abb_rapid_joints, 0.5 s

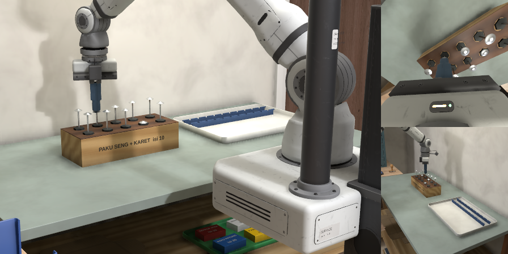R joints -19 43 83 0 54 46, 644 203 128, 1 0 -100, -44 -90 0, 0. Torso joints 574. Base. Camera -813 948 506, 78 -56 -26, -58 -81 0
MoveAbsJ [-19.3,42.5,83.1,-0.5,54.3,45.9], vmax, fine, tool0;
g_MoveTo 0.0;
Set_torso [574.3];
Set_base [0.0,0.0,0.0];

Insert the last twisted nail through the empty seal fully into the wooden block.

MoveAbsJ [-19.2,45.1,83.3,-0.6,52.3,45.9], vmax, fine, tool0;
g_MoveTo 0.3;
Set_torso [572.8];
Set_base [0.2,0.0,0.0];
